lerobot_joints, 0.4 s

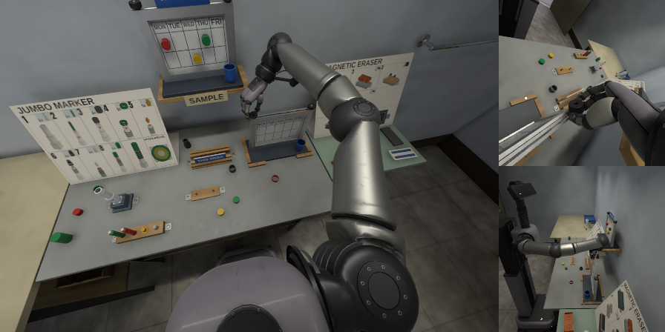R joints 99 31 85 51 -47 -94 -89, 559 -118 1009, 0 0 -100, -38 92 0, 11, tips 13 27 105, 20 58 105, 5 43 105, -8 34 55. Torso joints 754. Base. Head -12 59. Camera 118 -15 1411, 50 -10 -86, -20 -98 0
{"j1.pos": 98.7, "j2.pos": 30.5, "j3.pos": 84.6, "j4.pos": 51.0, "j5.pos": -46.6, "j6.pos": -94.4, "j7.pos": -89.4, "grip.pos": 13, "thumb_x.pos": 12.6, "thumb_y.pos": 27.1, "thumb_z.pos": 104.6, "index_x.pos": 20.2, "index_y.pos": 57.5, "index_z.pos": 105.5, "middle_x.pos": 4.8, "middle_y.pos": 43.1, "middle_z.pos": 105.4, "ring_x.pos": -8.1, "ring_y.pos": 33.8, "ring_z.pos": 55.4, "t1.pos": 753.9, "forward.pos": 0.0, "left.pos": 0.0, "turn_left.pos": 0.0, "pan.pos": -11.8, "tilt.pos": 58.9}

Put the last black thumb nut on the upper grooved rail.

{"j1.pos": 106.5, "j2.pos": 48.5, "j3.pos": 76.9, "j4.pos": 84.0, "j5.pos": -59.1, "j6.pos": -59.2, "j7.pos": -34.9, "grip.pos": 0, "thumb_x.pos": 13.9, "thumb_y.pos": 37.7, "thumb_z.pos": 101.6, "index_x.pos": 19.2, "index_y.pos": 51.0, "index_z.pos": 103.8, "middle_x.pos": 4.8, "middle_y.pos": 40.9, "middle_z.pos": 103.0, "ring_x.pos": -8.1, "ring_y.pos": 33.8, "ring_z.pos": 52.1, "t1.pos": 753.3, "forward.pos": 0.0, "left.pos": 0.1, "turn_left.pos": 0.0, "pan.pos": -11.8, "tilt.pos": 58.9}
